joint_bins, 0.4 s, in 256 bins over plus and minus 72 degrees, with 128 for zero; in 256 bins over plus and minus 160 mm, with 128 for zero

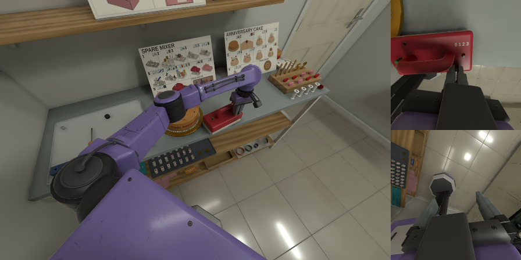R joints 163 74 57 118 8 -152 110, 341 -319 375, 0 0 -100, 0 -100 0, 94. L joints 78 12 107 51 -70 -114 121, 641 106 85, 0 0 -100, 73 -69 0, 8. Torso joints 779. Base. Head 31 55. Camera 112 37 624, 49 29 -82, 52 -86 0

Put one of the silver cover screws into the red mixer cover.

128 128 128 128 128 128 128 255 128 128 128 128 128 129 127 0 128 128 128 128 128 128
